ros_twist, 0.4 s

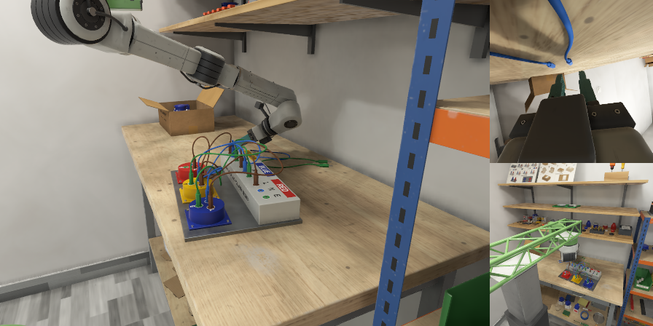R 774 370 50, -59 61 -53, -72 -70 0, 30. Base. Camera 460 -775 387, 26 91 -33, 96 -28 -1

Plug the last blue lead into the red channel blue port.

twist: {linear: {x: -0.038, y: 0.042, z: -0.066}, angular: {x: 0.00, y: 0.00, z: 0.05}}
gripper: {position: 0.030}
cmd_vel: {linear: {x: 0.000, y: 0.000}, angular: {z: 0.000}}
